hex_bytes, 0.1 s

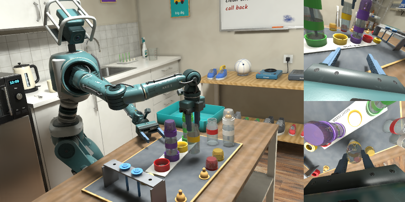R 137 450 1085, 0 100 0, 74 0 67, 40. L -25 566 1251, 44 19 -88, -89 -2 -45, 80. Base. Camera 1421, -2 29 96, 100 8 0

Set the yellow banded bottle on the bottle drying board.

9198887AF7FE7F9772A8880080080080080080045A800800800
